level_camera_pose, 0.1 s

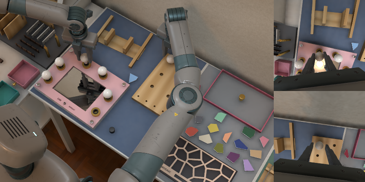R 122 1379 895, 0 100 0, 81 0 -59, 52. L -235 1361 880, 0 100 0, 96 0 -27, 37. Base. Camera 2226, -1 88 47, 100 2 0
R531845474500600500581500441052 L441840470500600500596500473037 B500500500

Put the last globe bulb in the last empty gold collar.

R531850474500600500581500441052 L441840470500600500596500473033
